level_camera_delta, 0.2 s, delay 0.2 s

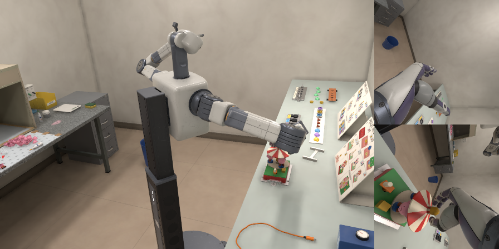R 420 832 1470, 29 76 58, -89 0 45, 32, tips 15 23 124, 23 70 125, 6 71 125, -10 40 66, -22 39 59. L 35 329 1969, 85 -3 53, 48 -36 -80, 96, tips 15 12 123, 21 -106 124, 4 -106 125, -13 -107 122, -28 -104 102. Base. Camera 990, -3 42 91, 100 8 0

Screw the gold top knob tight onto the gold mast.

R501500500516479493499t500500500i500500500m500499500r500500500l500500500 L500500500 B500500500
